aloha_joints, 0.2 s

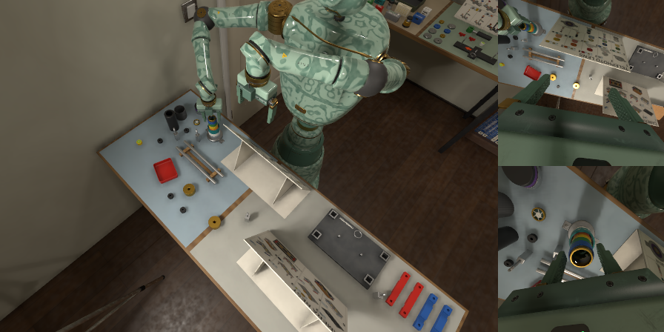R joints 85 61 -110 107 99 -76 30, 404 -319 914, -1 1 -100, -66 75 1, 57. L joints 126 4 -101 65 163 -119 101, 476 -3 1293, 0 0 -100, 0 100 0, 110. Torso joints 411. Base. Camera 924 343 1941, -38 -30 -87, -66 75 2
[2.203, 0.061, -1.756, 1.132, 2.846, -2.081, 1.758, 1.00, 1.483, 1.057, -1.928, 1.864, 1.720, -1.326, 0.518, 0.52, 0.411, 0.000, 0.000, 0.000]

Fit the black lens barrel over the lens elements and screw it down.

[2.203, 0.062, -1.755, 1.133, 2.846, -2.080, 1.758, 1.00, 1.532, 1.083, -1.916, 1.900, 1.773, -1.384, 0.532, 0.52, 0.411, 0.000, 0.000, 0.000]
